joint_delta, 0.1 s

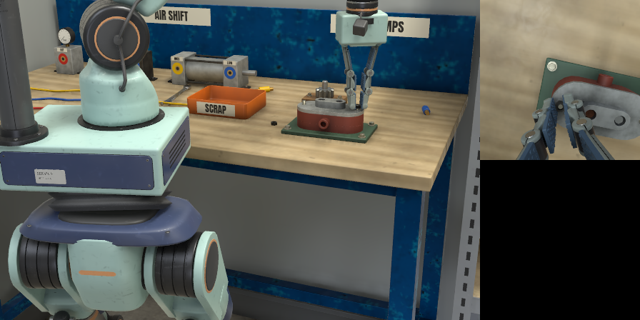R joints 66 38 21 93 -16 53 -51, 364 -413 81, 0 0 -100, -21 98 0, 12. Torso joints 357. Camera -1048 -367 487, 92 14 -36, 14 -99 -2

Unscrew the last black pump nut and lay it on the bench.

R548510568503453501244488
